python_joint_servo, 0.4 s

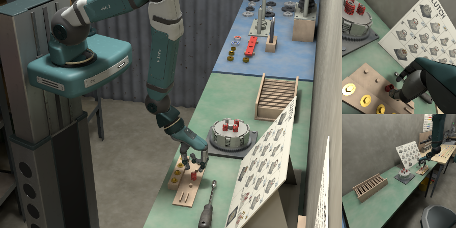R joints -9 56 133 -46 -8, 450 69 52, 2 -9 -100, 96 26 0, 14, tips 15 26 124, 15 67 125, 7 43 74. Torso joints 823. Base. Camera 1182 -1097 1041, -50 71 -50, 83 56 -2
arm.servo_j([-0.149, 0.971, 2.327, -0.809, -0.146])
arm.gripper.move(0.014)
arm.move_thumb(0.015, 0.026, 0.124)
arm.move_index(0.015, 0.067, 0.125)
arm.move_middle(0.007, 0.043, 0.074)
torso.move(0.823)
base.move(0.000, 0.000, 0.000)

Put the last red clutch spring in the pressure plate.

arm.servo_j([-0.147, 1.041, 2.290, -0.841, -0.148])
arm.move_index(0.015, 0.067, 0.126)
